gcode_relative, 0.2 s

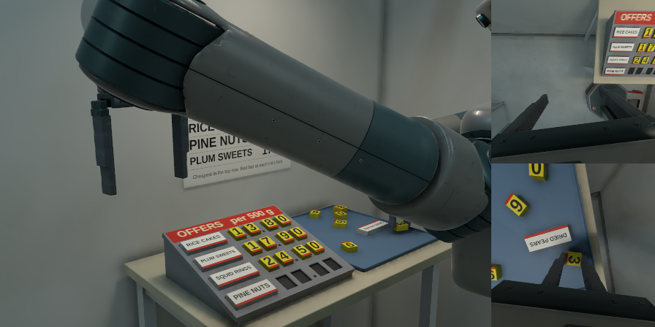R 469 -466 36, 0 0 -100, -52 -86 0, 39. L 500 416 336, 0 0 -100, 0 -100 0, 128. Base. Camera -121 850 510, 67 -72 -20, -73 -68 -2

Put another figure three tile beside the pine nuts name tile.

T1 G91 G1 X-1.0 Y27.0 Z22.5 A0.0 B-0.6 C1.5 S33.1
